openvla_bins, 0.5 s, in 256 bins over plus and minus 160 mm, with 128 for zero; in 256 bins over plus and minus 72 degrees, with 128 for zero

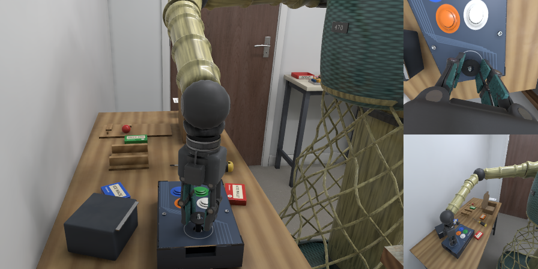R -4 160 648, -4 92 38, 93 18 -32, 35. Base. Camera 495, 3 -92 -38

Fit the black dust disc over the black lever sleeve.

127 129 126 128 128 128 68 128 128 128
